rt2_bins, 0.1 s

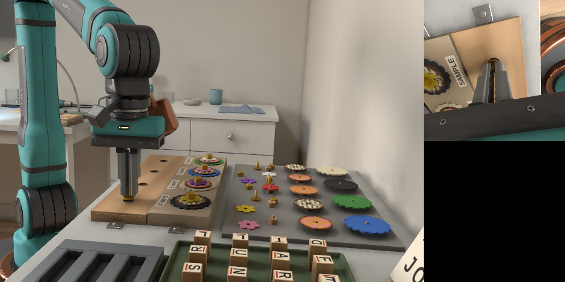R 489 -267 40, 0 0 -100, -97 -26 0, 5. Camera 847 -838 264, -34 92 -21, 93 36 3

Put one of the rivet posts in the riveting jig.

0 128 128 127 128 128 128 255
